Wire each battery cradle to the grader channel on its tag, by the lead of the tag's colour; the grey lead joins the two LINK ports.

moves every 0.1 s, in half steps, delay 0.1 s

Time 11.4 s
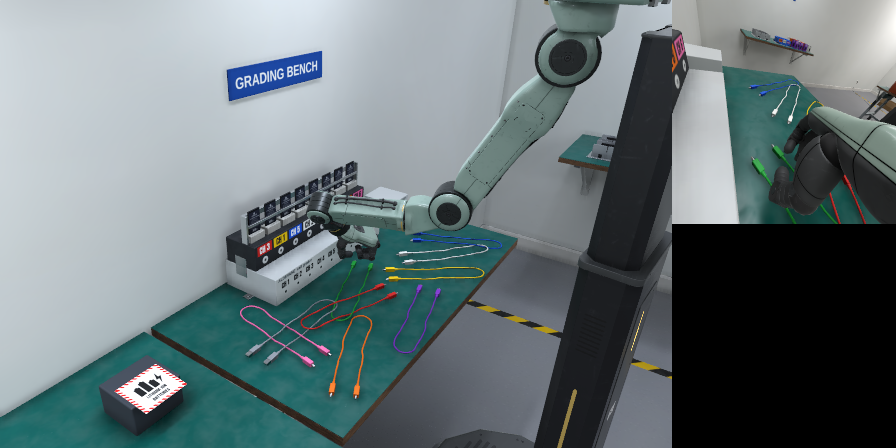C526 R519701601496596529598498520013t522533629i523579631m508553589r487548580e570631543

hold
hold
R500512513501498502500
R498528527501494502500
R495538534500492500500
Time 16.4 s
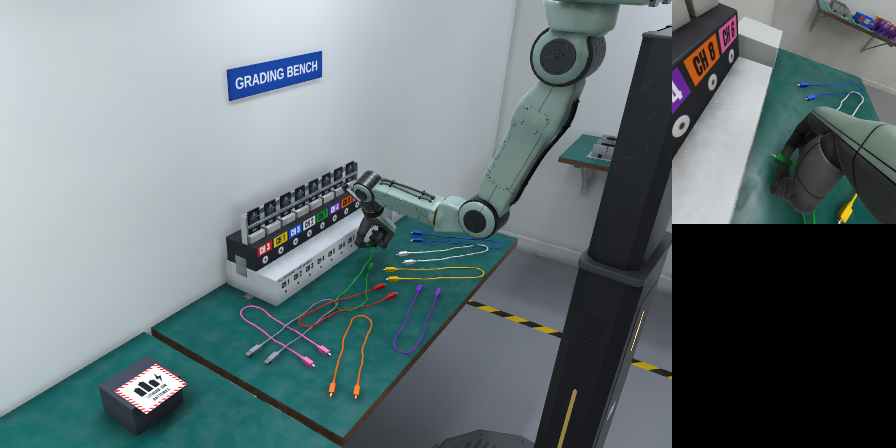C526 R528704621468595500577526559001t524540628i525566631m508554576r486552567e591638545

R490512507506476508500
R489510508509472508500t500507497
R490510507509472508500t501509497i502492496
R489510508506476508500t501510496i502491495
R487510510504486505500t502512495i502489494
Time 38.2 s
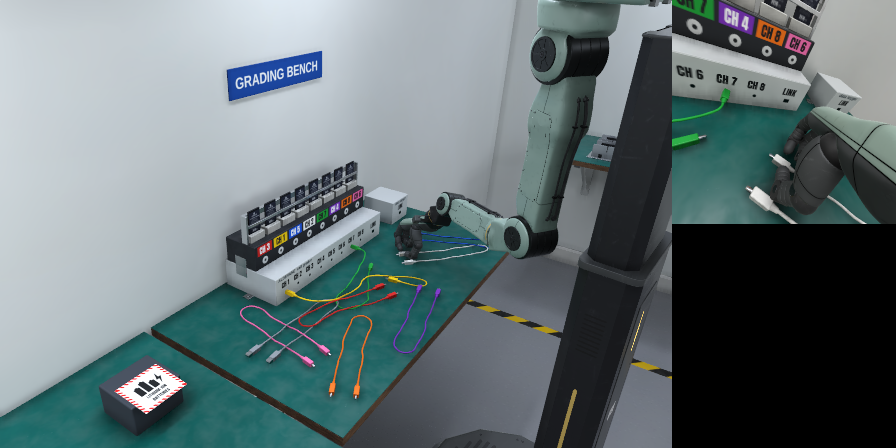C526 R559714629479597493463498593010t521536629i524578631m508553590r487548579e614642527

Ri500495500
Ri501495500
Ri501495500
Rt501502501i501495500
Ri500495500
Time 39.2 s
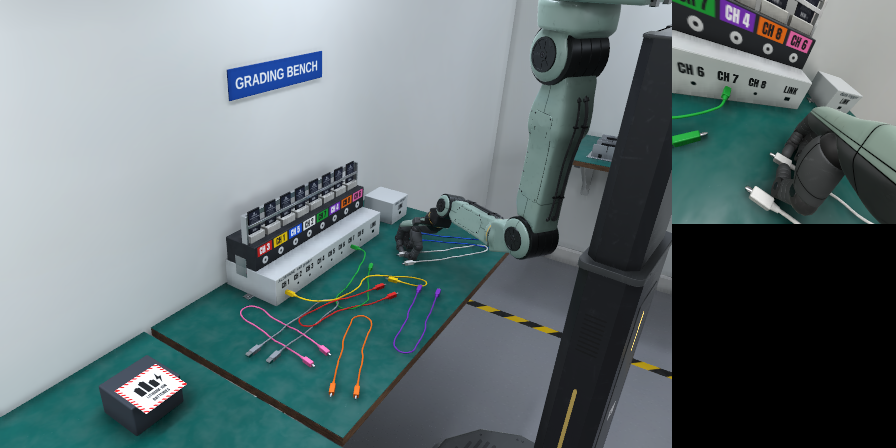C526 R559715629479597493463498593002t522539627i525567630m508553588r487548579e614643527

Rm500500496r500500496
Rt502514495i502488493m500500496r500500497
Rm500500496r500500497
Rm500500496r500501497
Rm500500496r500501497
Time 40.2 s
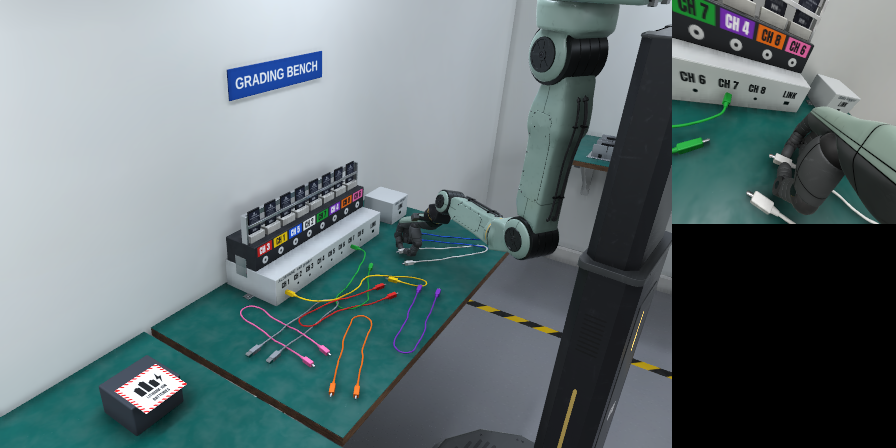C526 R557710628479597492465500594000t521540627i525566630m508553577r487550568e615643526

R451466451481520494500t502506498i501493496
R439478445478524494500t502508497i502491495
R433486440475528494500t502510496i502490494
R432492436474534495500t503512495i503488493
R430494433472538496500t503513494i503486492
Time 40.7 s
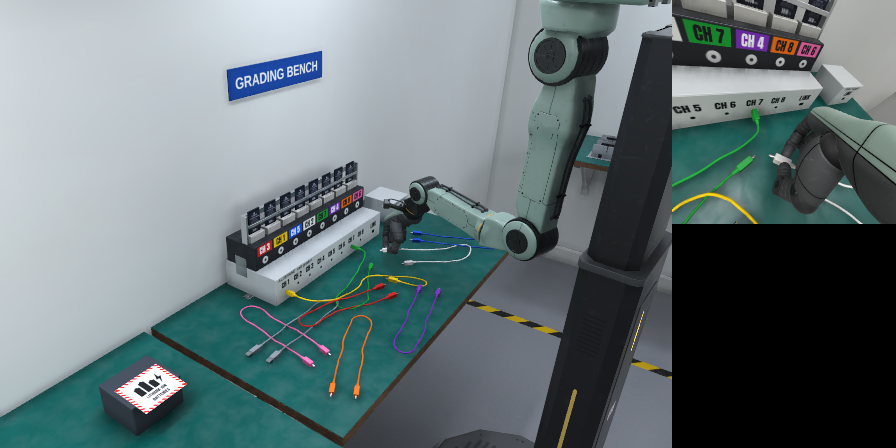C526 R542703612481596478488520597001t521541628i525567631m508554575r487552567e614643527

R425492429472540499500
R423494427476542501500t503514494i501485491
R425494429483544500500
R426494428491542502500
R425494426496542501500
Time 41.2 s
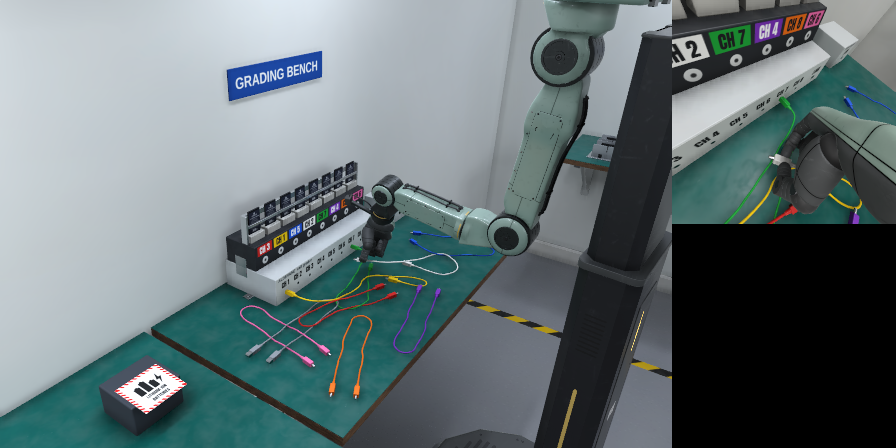C526 R521701592470591470526538589000t521541628i526566631m508554575r487552567e606642532

R425492426500542497500
R422492426504540495500
R420496430507536492500
R424500435507532492500
R433506450505524494500
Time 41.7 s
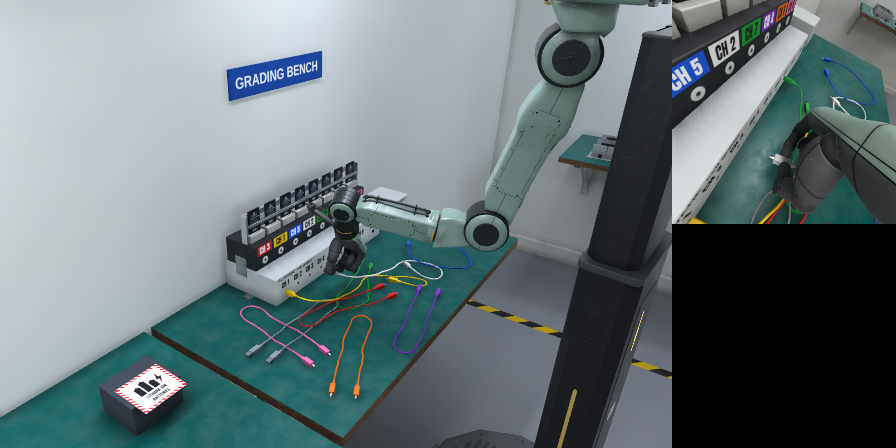C526 R500700572466593487559532574000t521541628i526566631m508554575r487552567e590639533

R443512467504518495500
R456516485502512496500
R470518497502506499500
R485512504500502500500
R497504502
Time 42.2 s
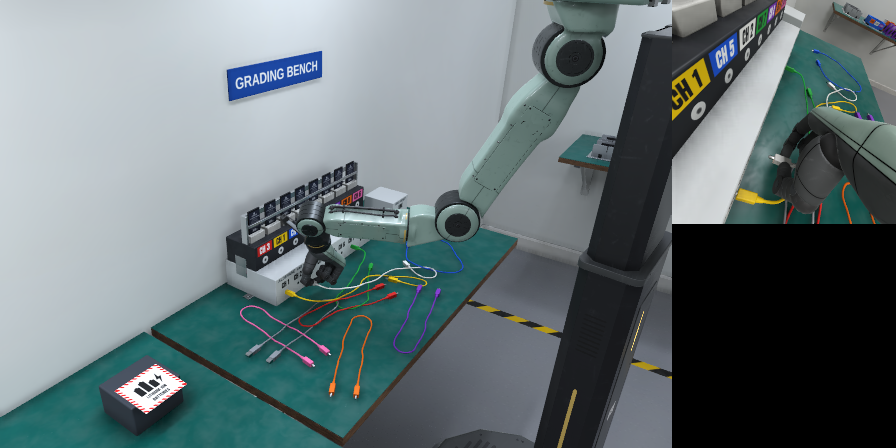C526 R487704567468595495570527567000t521541628i526566631m508554575r487552567e572633533

Rt504512495i502488493
Rt503507497i500492495
Rt503506498
hold
Ri501492496
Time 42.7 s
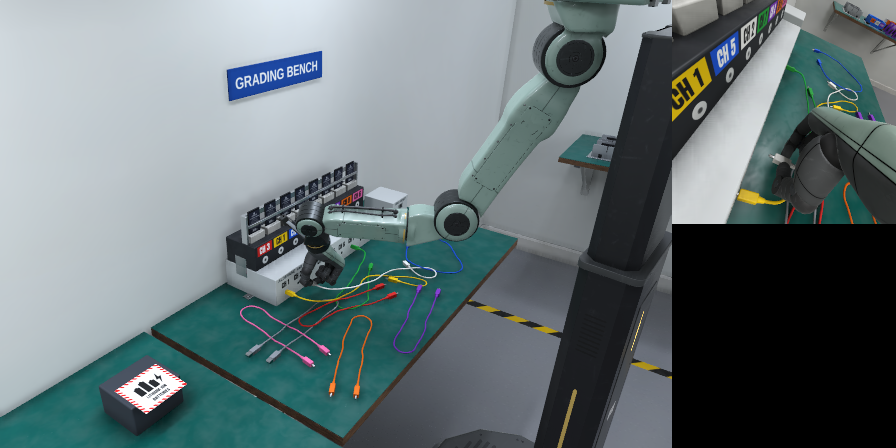C526 R487704567468595495569527567001t522540628i525566631m508554575r487552567e571633533

hold
hold
R495508504504494505500
R490514507509486508500
R490516507511482512500t502508497
R490514507510482513500t502510496i502491495
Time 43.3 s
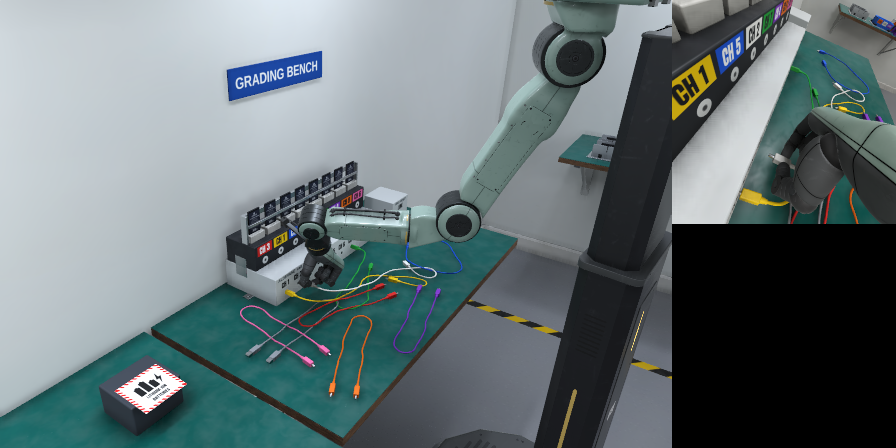C526 R486706568465594496565527571001t522540629i525566631m508554575r487552567e573633532

R489512508506490508500t502508497i502492496
R487508510504496505500t502507497
R487504510
R490502507
R492500506
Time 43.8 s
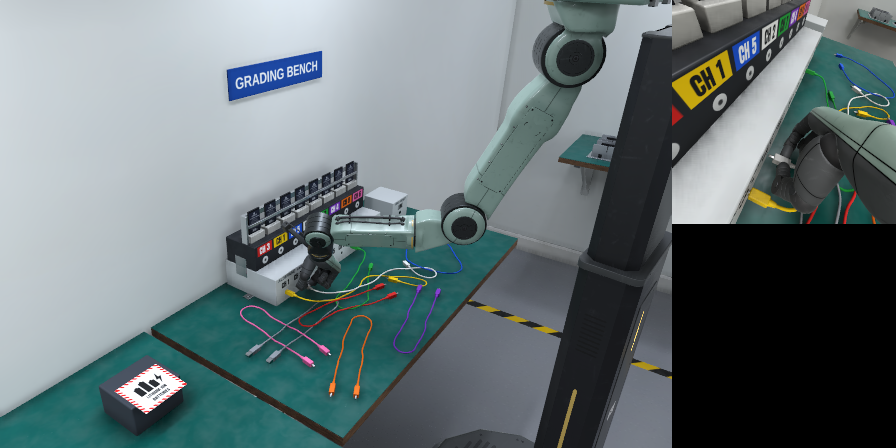C526 R482709570460591497556527578001t522540629i526566631m508554575r487552567e575634532

R495500506t502508497i501492495
Rt502509496i501490494
Rt502511495i501489493
R494500502t503512495i502488493
Rt504514494i503487492
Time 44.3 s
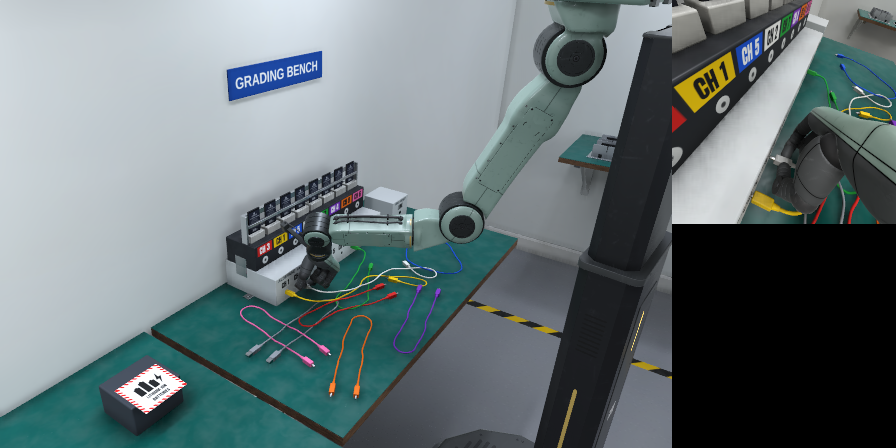C526 R482709571460591497556527578001t521540628i525566631m508554575r487552567e574634532

Rt504515493i503485491
hold
hold
R491498504
R486498505t505522488i504478485m500500501r500499501
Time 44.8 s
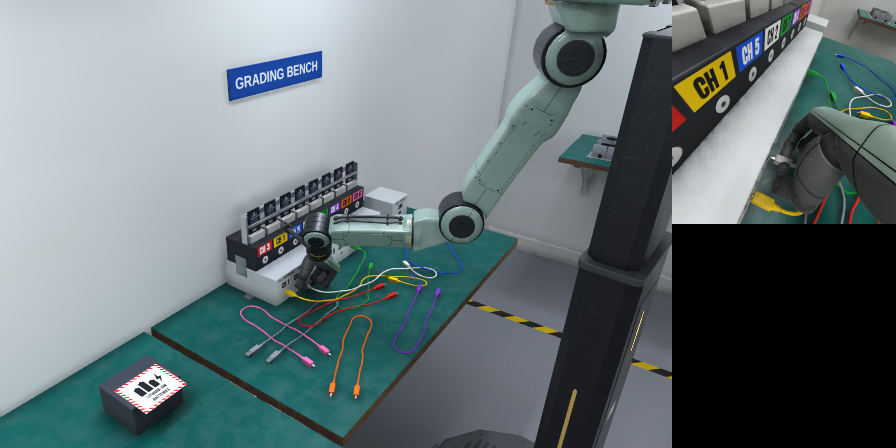C526 R482709571460591497557527578000t522541628i526566631m508554575r487552567e574634532

R482496509t506529482i505473478
R480496510i506472478
R482494509t506529482i507471477r500500499
R479492508
R478494507
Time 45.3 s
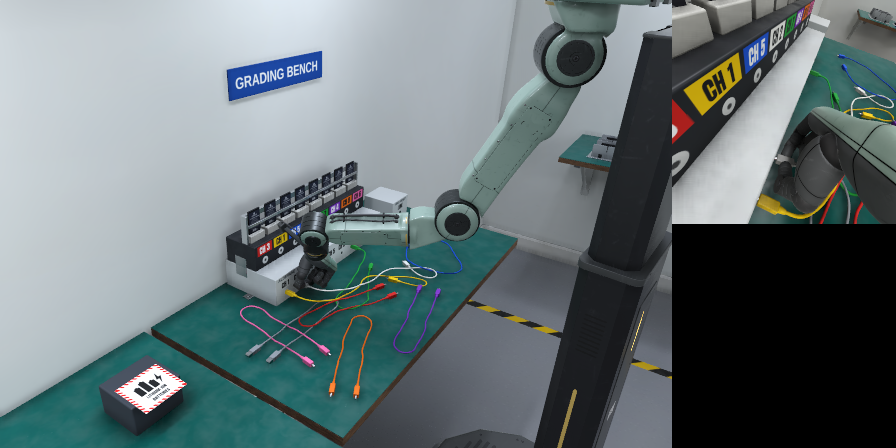C526 R480709572460592497557527578000t520543628i525567632m508554576r487551568e571633533

R479496506
R481498504
hold
R482498506
R483496508
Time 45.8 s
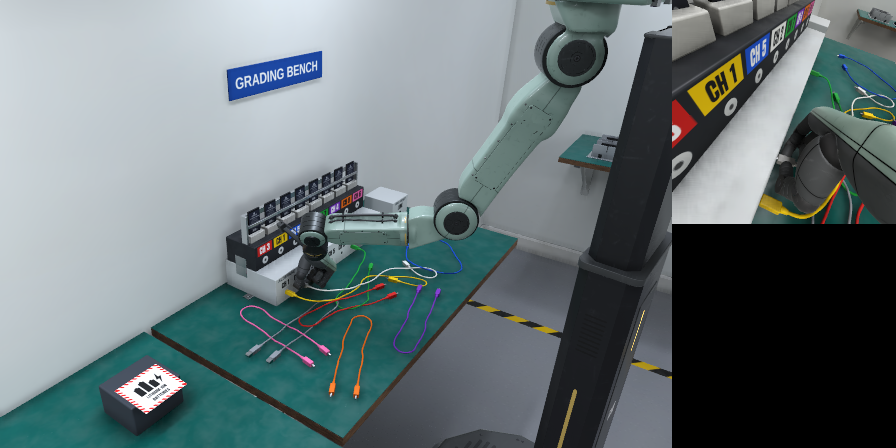C526 R480709572460592498557527578000t519543627i524567631m508554576r487551567e571632533

hold
hold
R490496500
R495496496t506522488i505477484
R498496497t502508497i502491496
Rt499500500i500499500
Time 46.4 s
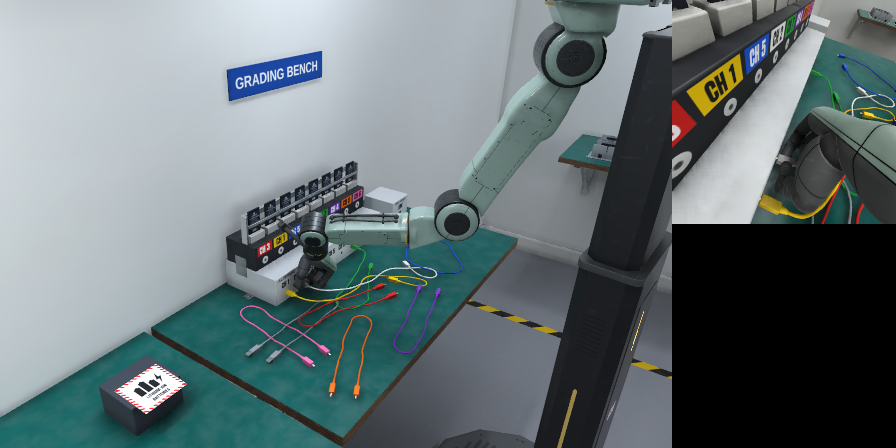C526 R480709572459591498557527578000t519543628i525567632m508554576r487551567e572633533

Rt500499500i499500500
Rt500499499i500500499
Rt500499499i500500499
Rt500497499i500502499
Rt501494500i499507498m500499504r500499504
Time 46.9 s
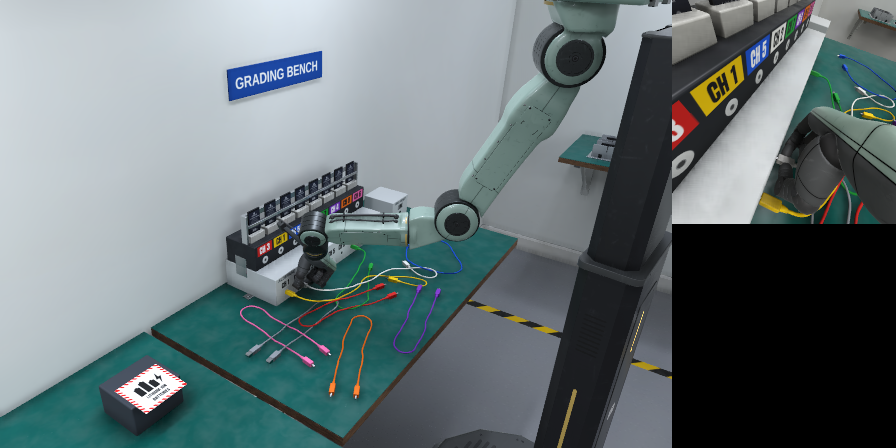C526 R479709572459591497557527578002t519541628i524570632m508554576r487551567e572633533

Rt502495501i499507498m500500507r500497507
Rt503498501i500504499m500500507r500497508
R502500499t502501501i500500501m499500507r500499507
R509492496t501502500i500499500m499499506r500500505
R521484492t501502500i500499500
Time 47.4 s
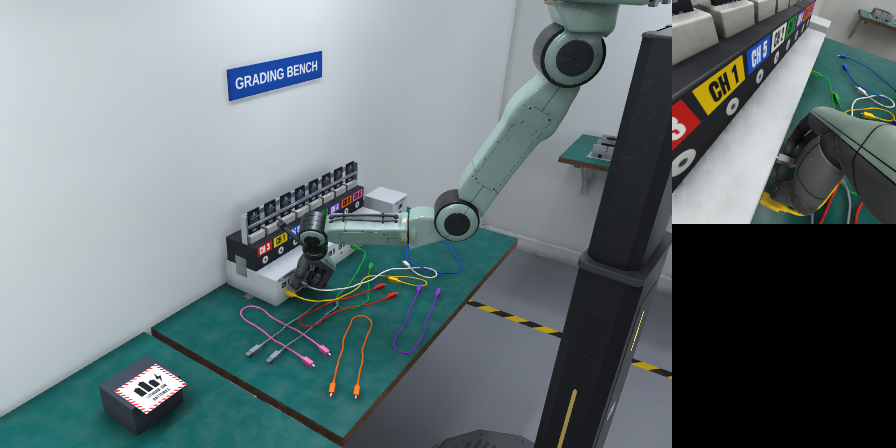C526 R479709572459591497556527578009t522536628i524576631m508553585r487548576e572633533

R530476487m500500502r500500502
R534472485i500499500m500500501
R530476487m500500501
R523482490
R511490494
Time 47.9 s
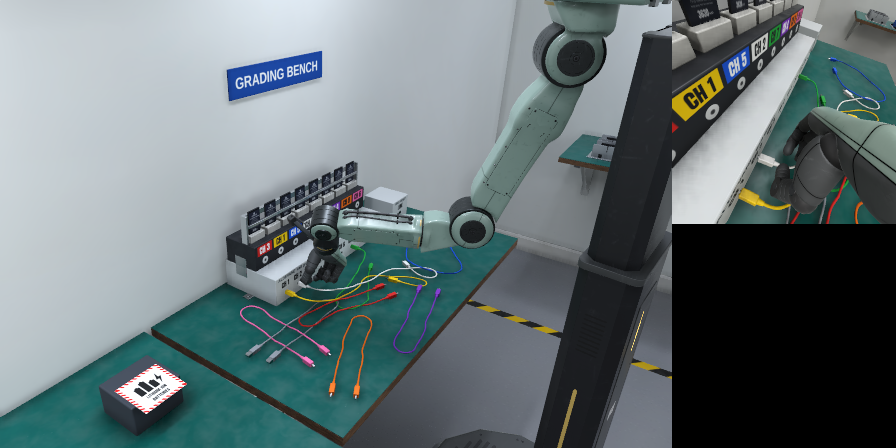C526 R487702568459591497556527578006t522538628i524575631m508552589r487548580e581637531

hold
hold
R494504502498502497500t500499501i500501500
R491506504497506492500
R491504504497508492500t500499500
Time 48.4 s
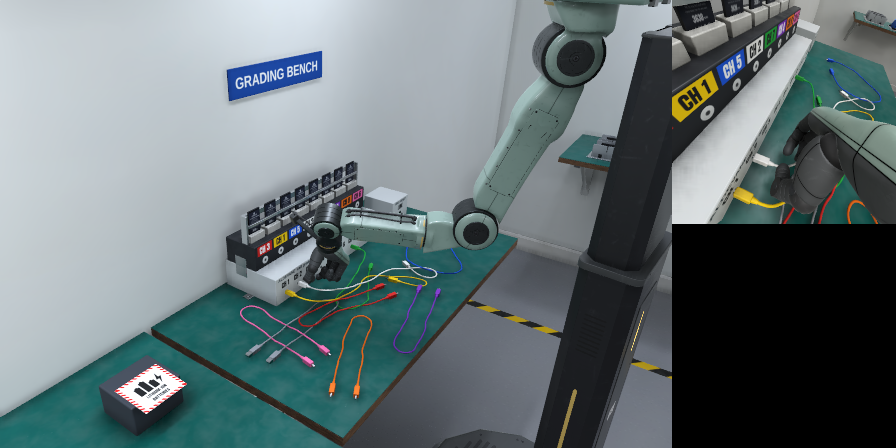C526 R488701568460592497557527577007t522538628i524575631m508552589r487548580e581637531

R492504503498506494500
hold
hold
hold
hold
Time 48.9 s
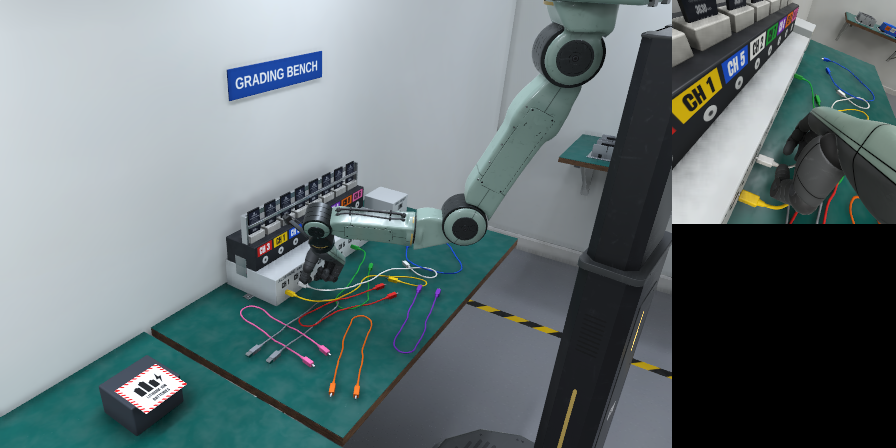C526 R487702569464593497562526574008t522537629i524576631m508553589r487548580e576635532

R494516499500502500500
R487530500
R487532500
R492526499t500501500i500498500
R496512498t500505500i501495500
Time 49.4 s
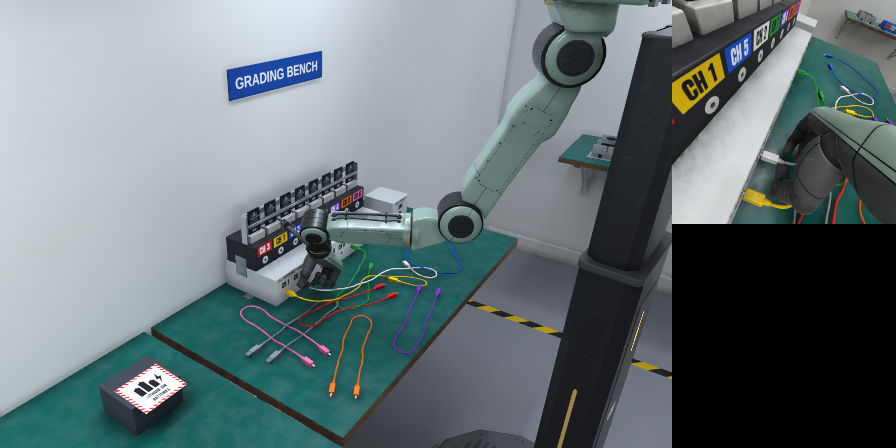C526 R485707569464593498562526574008t522537629i524576631m508553589r487548580e573633532

Rt500504500
Ri501495500
Rt500502500i500495500
Ri500495500
Rt500503500i500499500
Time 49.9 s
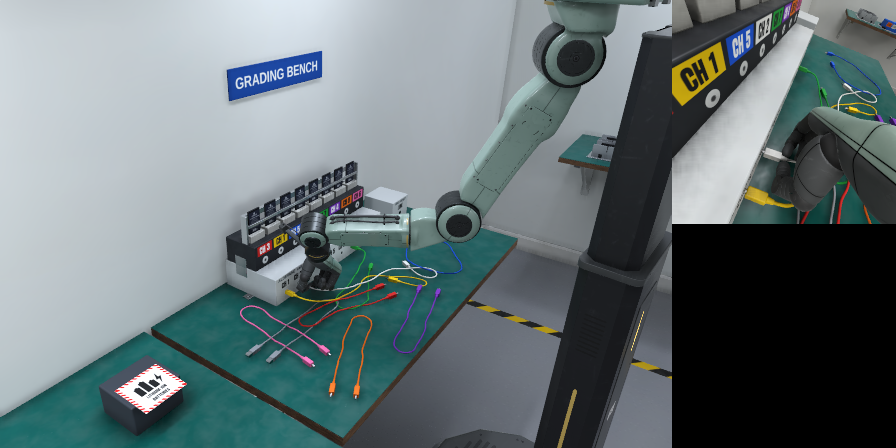C526 R484709568464593498562526574000t522542629i525569631m508553589r487548580e572633532

Rt500504500
Rt500504500
Rt500499500i500498499
Rt501509494i502488493m500500498r500500498
Rt503520487i504478486m500500496r500500496
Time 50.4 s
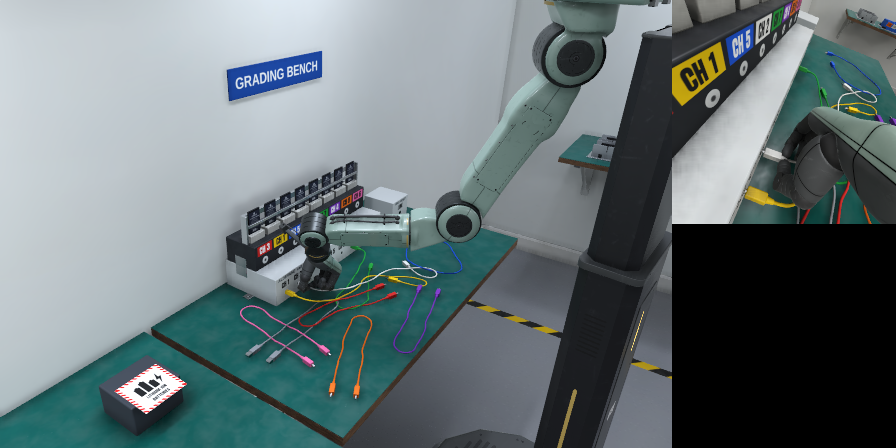C526 R484709568464593498562526574000t522545629i525569631m508553589r487548580e572633532

R498500501t504529480i506473480
R495500504t504525483i505478485m500500496r500500496
R489498506t503521487i503482489m500500496r500500497
R484498509t503520488i503483490m500500496r500500497
R481498512t504522486i504480488m500500496r500501497
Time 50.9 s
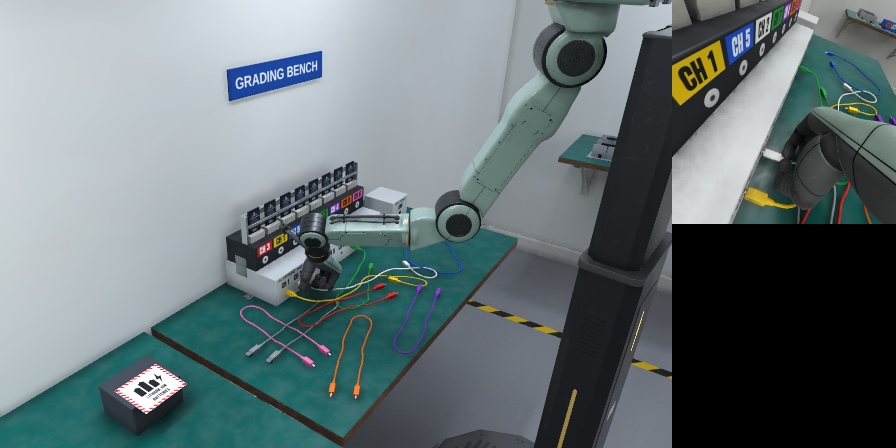C526 R484709568464593498562526574000t522546628i525564629m508553583r487548574e572633532

R481496512t505525483i505477485m500500496r500501497
R480496513t505528480i505475482m500500497r500501497
R478496511t505528481m500501497r500501497
R477496510
R476498508r500501498
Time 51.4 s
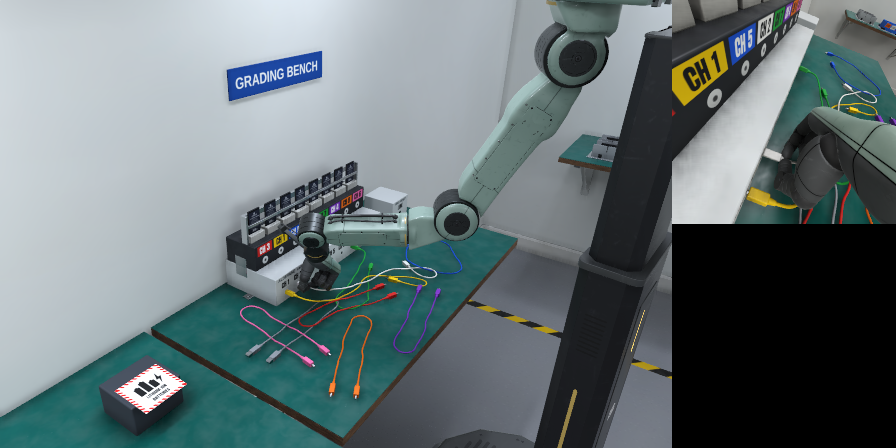C526 R484709569465594498563525574000t522547628i525564629m508553577r487550569e570632532

hold
hold
R478498511
hold
hold
R489498506
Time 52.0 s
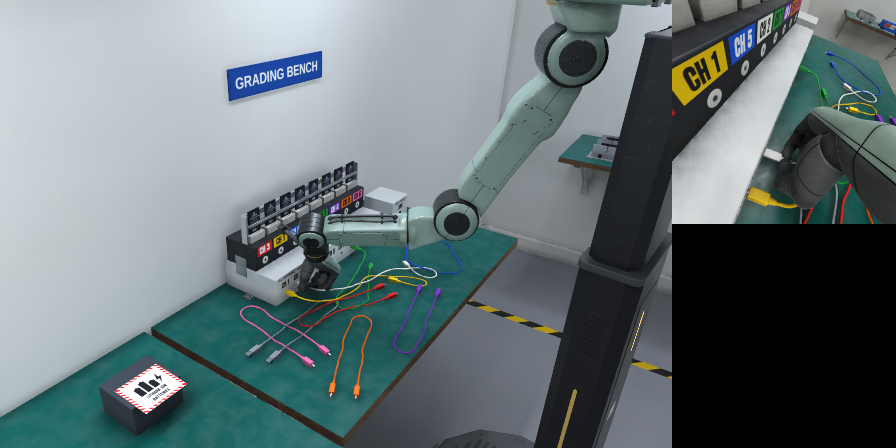C526 R484709569465594498563525574000t522547628i525564629m508554576r487551567e570632532

R497498500i506475483r500501500
R498498497t504519487i504483489m500500503r500500503
Rt502504496i501498497m500499507r500497507
Rt501492500i499509501m500497509r500497509
Rt500490501i498511501m500499509r500499507
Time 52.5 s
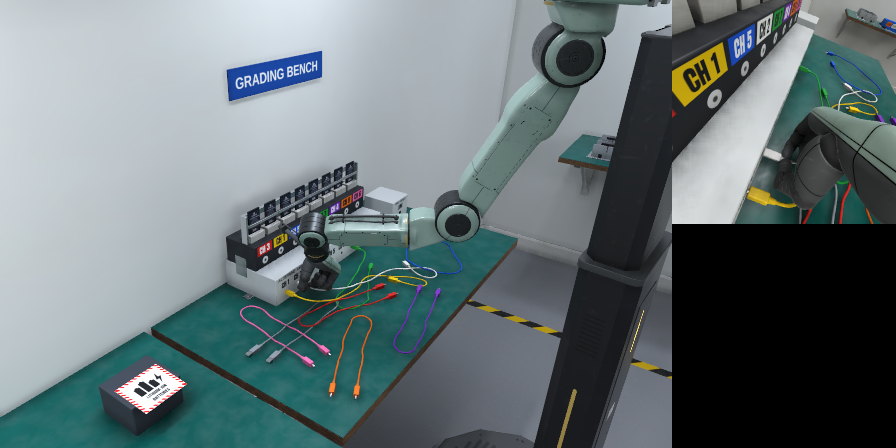C526 R483709568464593498562526574000t522546628i525566629m508553581r487549572e572633532

R500500500t500490502i498510502r500500506
Rt500496501i499504501
Ri500499500m500501502
Ri500499500
R509492496
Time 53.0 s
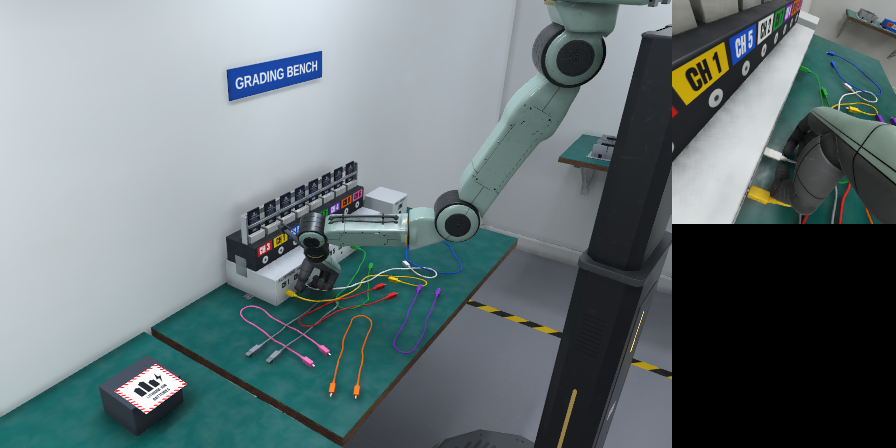C526 R483709568464593498562526574008t522537629i524576631m508552589r487548580e572633532

R519482488
R518472477499502506500
R509468468499502508500
R489480466498502511500
R469494468498502514500
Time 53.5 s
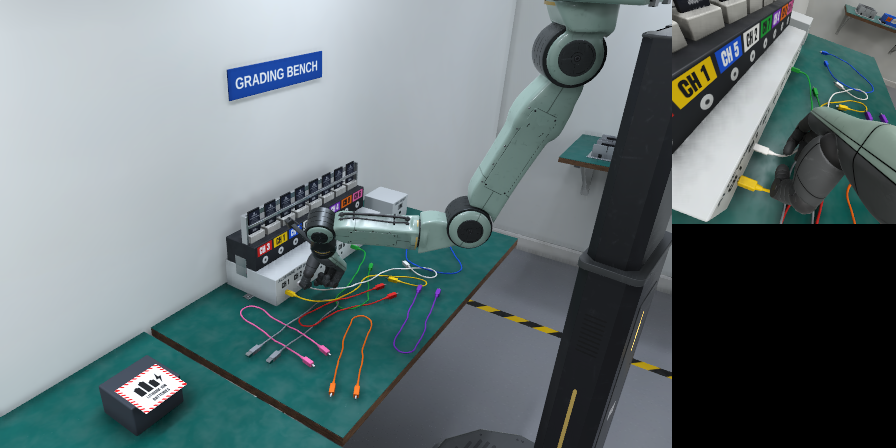C526 R486703563460592498562529573008t522537629i524576631m508553590r487548580e578636530

R463500477498502511500
R471500484499502506500
R484500492
R496498498500500503500
hold
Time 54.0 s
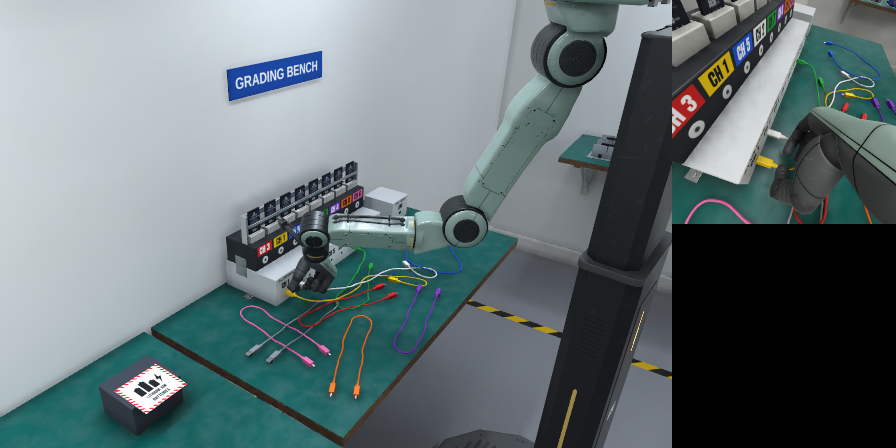C526 R479702558454589498561534572008t522537629i524576631m508553590r487548580e575634528

hold
R491516502
R486530501
R484530499
R487524500t500501500i500498500
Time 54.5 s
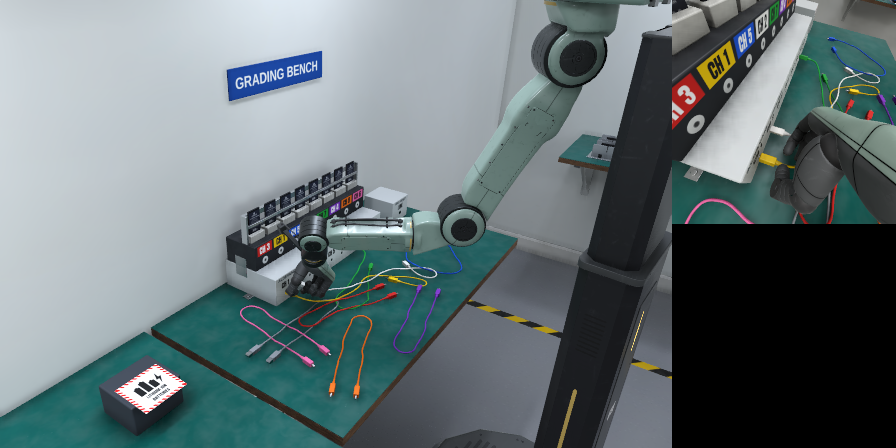C526 R477707558453588497560534572008t522537629i523576631m508553590r487548580e573634529

R493514500t500504500i501495500
hold
Ri501495500
Rt500502500i501495500
R497502500t500502500i501495500
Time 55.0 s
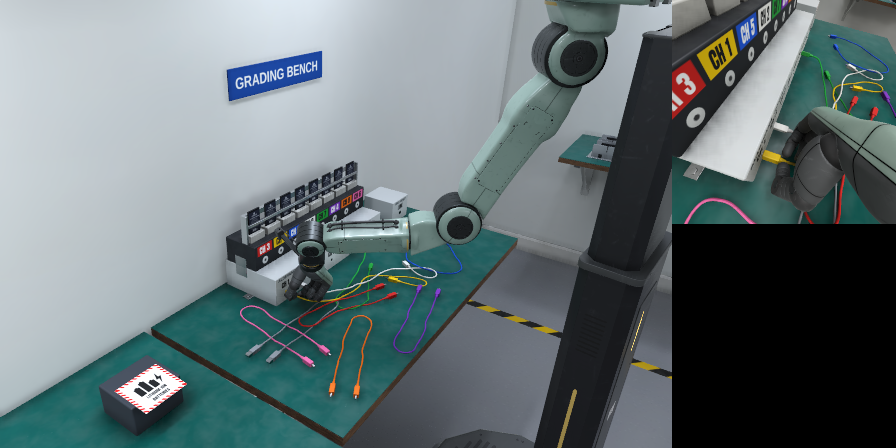C526 R476709558453588498561534572002t522541629i524571631m508553590r487548580e571633529

Rt500503500i501494500
Rt500504500i500494500
Rt500504499i500499499
Rt501506497i501493496m500500499r500500499
Rt503518490i504482489m500500496r500500497
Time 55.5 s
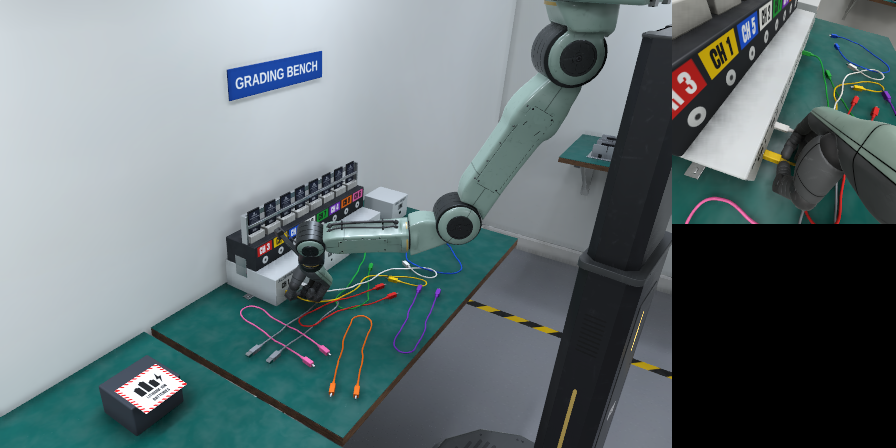C526 R476709558453588497560534572000t522543629i525567632m508553590r487548580e571633529

Rt504527482i506473480r500500496
Rt505530479i507471477m500500496r500500496
R497500502t505531478i507470476m500500496r500500497
R491500504m500500496r500500497
R488500507m500500496r500500497
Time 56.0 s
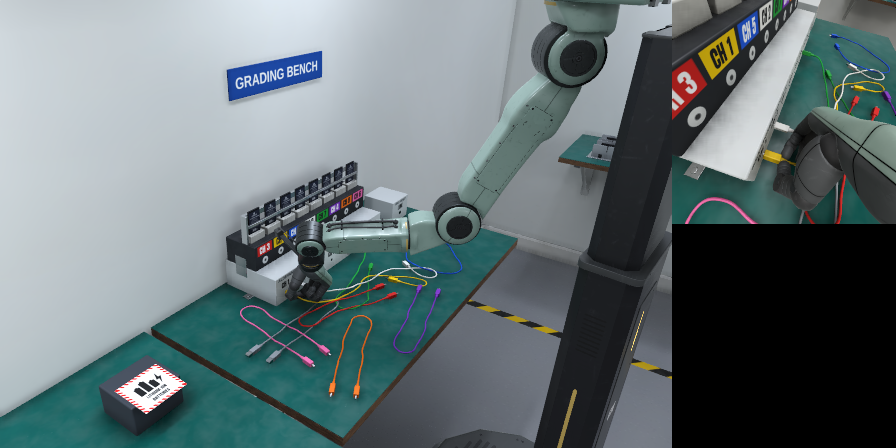C526 R476709558453588497561534572000t522544630i524566633m508553583r487548574e571632529

R483500510m500500496r500501497
R481498512m500500496r500501497
R480496513
R478496511i508469475m500501497r500501497
R477496509
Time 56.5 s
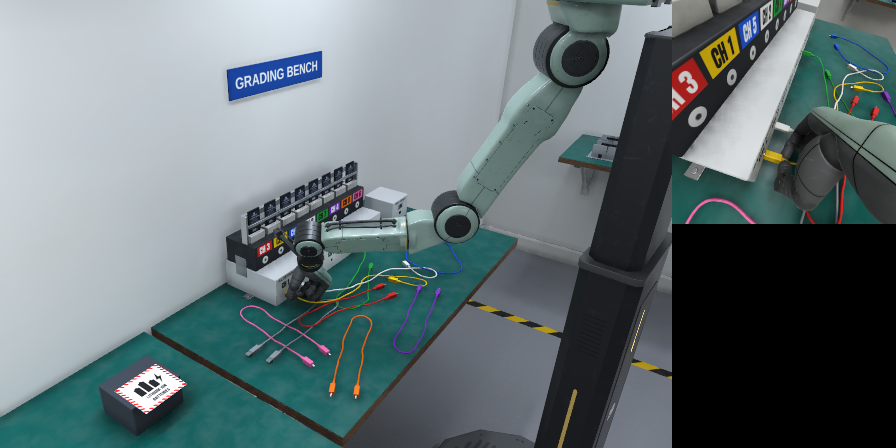C526 R475709558454589498561534572000t521545629i524567633m508553578r487549570e569632529

R477498509
R476500508r500502499
hold
R478498511
hold
hold
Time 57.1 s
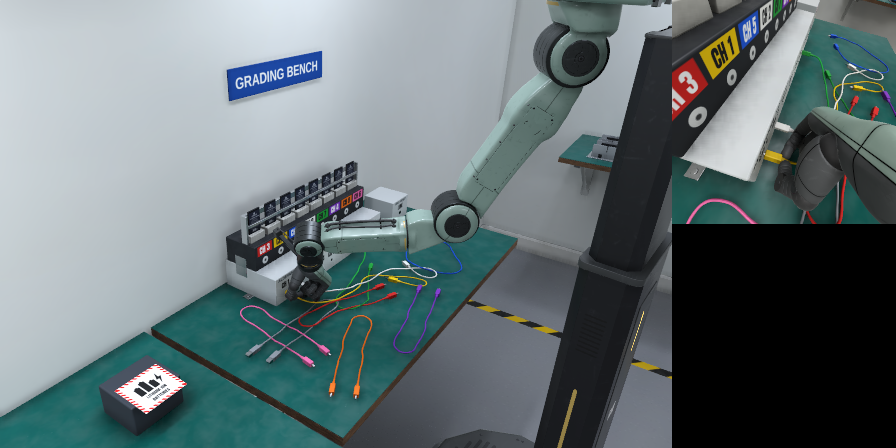C526 R475709558454589498561534571000t520545629i524567633m508554576r487552567e569632529

R482498506
R485496504
R481496504
R476496508
R473496510
R471496512
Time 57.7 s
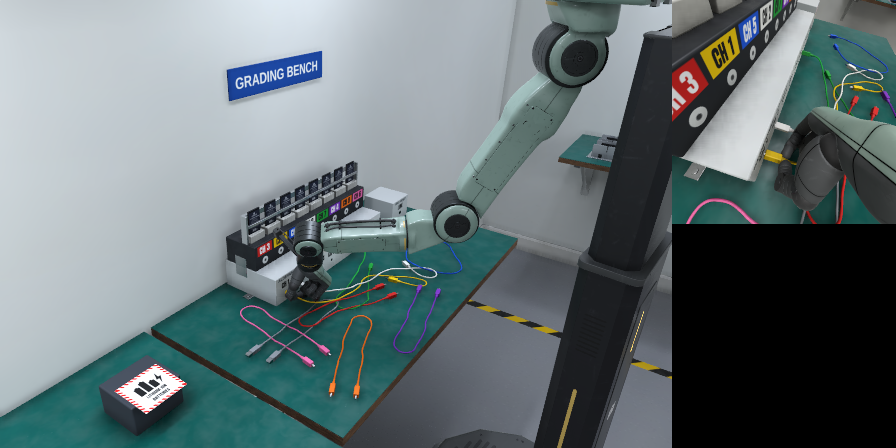C526 R475709558454589498561534571000t520545629i524567633m508554576r487552567e569632529

R472496513
R478498514
R479498516
R480500517
R479502516
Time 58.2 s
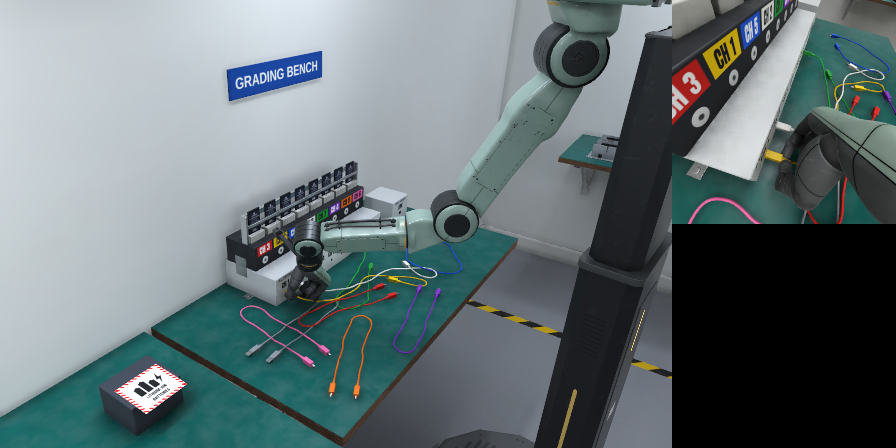C526 R475709558453588498561534571000t520546629i525565631m508554576r487552567e569631529

R478502514
R478500514
R478498514
hold
R477498512
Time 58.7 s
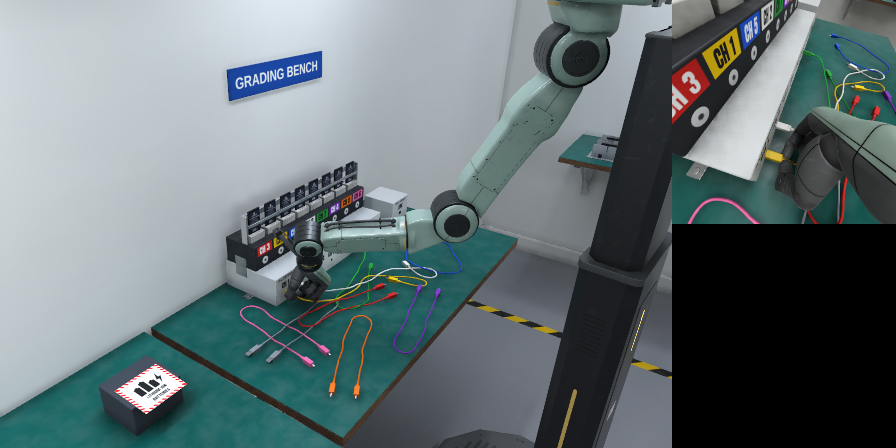C526 R475709558453588498561534572000t520546629i525565631m508554576r487552567e569631529

hold
hold
R488498507
R497498500t507529480i507471478
R497498500t505521486i505479485m500499503r500499503
R497498500t503505496i501496495m500499507r500497508
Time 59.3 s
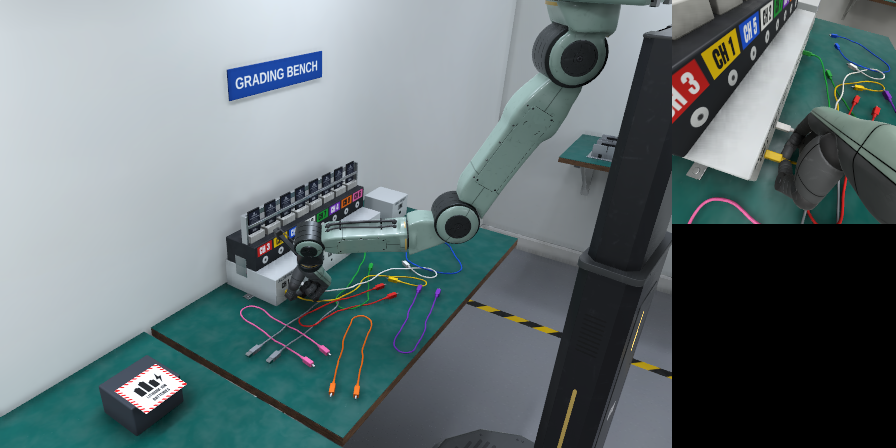C526 R475709558453588498561534572000t521546629i525565631m508554576r487552567e570632529

Rt502493500i499508499m500499511r500499508
Rt502491501i499511500m500500506r500498508
Rt501491501i499510501m500500503r500499505
Rt500496500i499508501m500500503
Rt500500499
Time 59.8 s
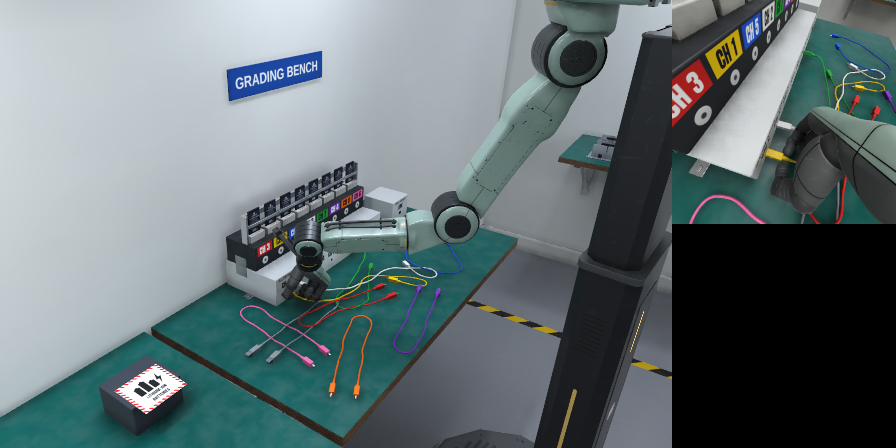C526 R474709557453588498560534572006t523538629i524573630m508553586r487549579e570632529

R505500504t500500499i499506501m500500503
R516494498t500496500i499510500
R528486494500496500500t500495500i499510500
R536480495502482499500i499508500
R540480500502466496500
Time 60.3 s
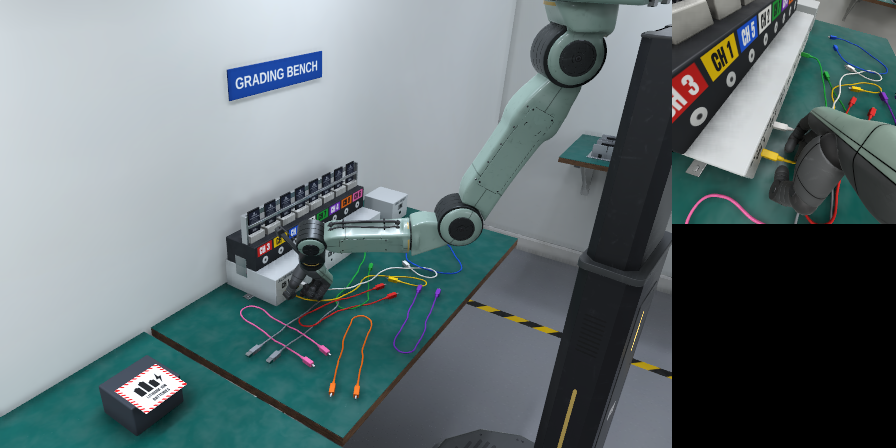C526 R477707557453588497560534573015t522534629i523583630m508552590r487549579e573634528

R540486507502452496500i500501500
R538490511503444498500i500497500
R534492512505440496500i501495500
R530494513506438498500i501495500
R525496514506440498500i500497500
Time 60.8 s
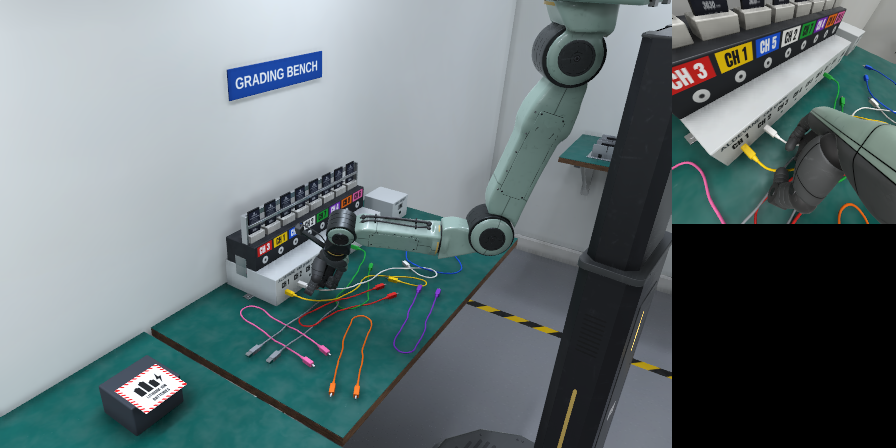C526 R488703558462590480522530593017t523532629i523584630m508552590r487549579e592640529

R525498514506442498500
R522498513507444500500
R521498514506446501500
R520498513506446501500
R518498511506448501500
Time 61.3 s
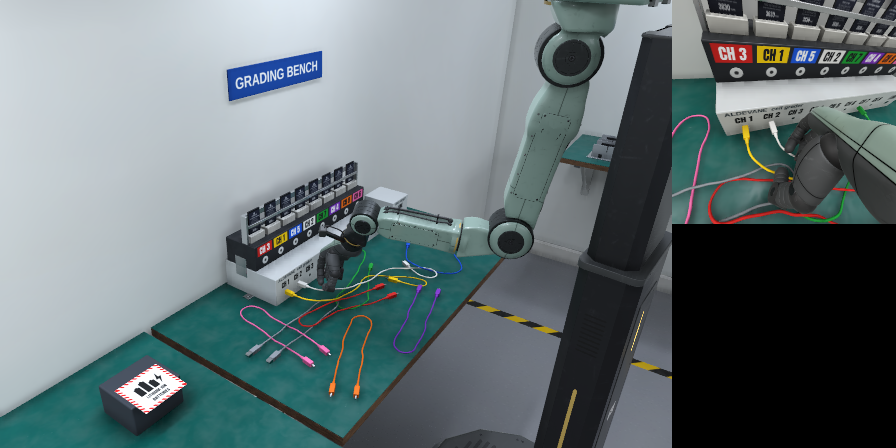C526 R495702561478592468469525592015t523532629i523581630m508552590r487549579e604642529

R516500511506450501500
R516500511507450502500
R517500512505450504500
R517500512504450502500
R514498512504448502500
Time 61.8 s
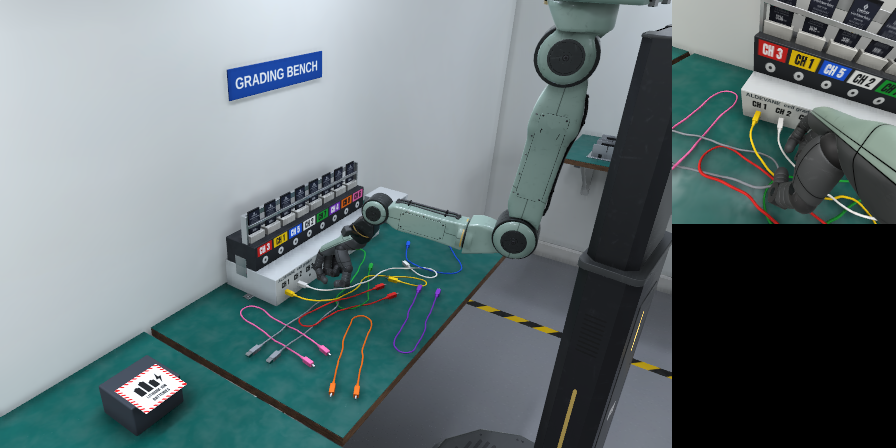C526 R501702564493594466428519567015t523532629i523581630m508552590r487549579e607642530

R516500511505446504500
R517500512504446505500
R517500512504444505500
R518500514504442505500
R520500513502440503500
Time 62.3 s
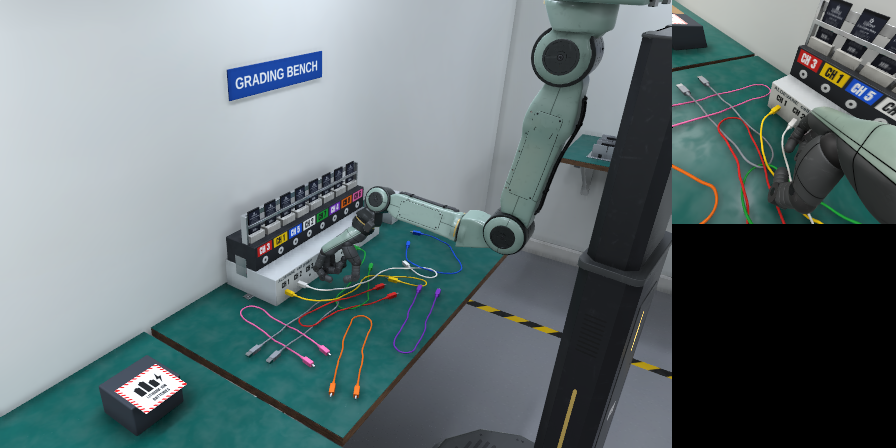C526 R505702568506595470404514523015t523532629i523581630m508552590r487549579e603642534

R520500513502438506500
R520500513500438507500
R522500513499438506500
R522500513501438504500
R522500513499438506500
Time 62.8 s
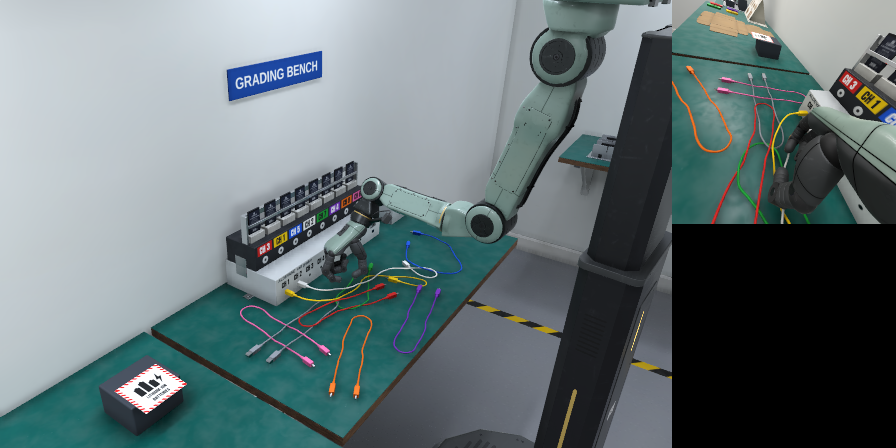C526 R512702572516596479407508465015t522532629i523581630m508552590r487549579e595639543

R524500515498438504500
R526500515498438504500
R526500515498440504500
R525500514497446502500
R525500514497452502500
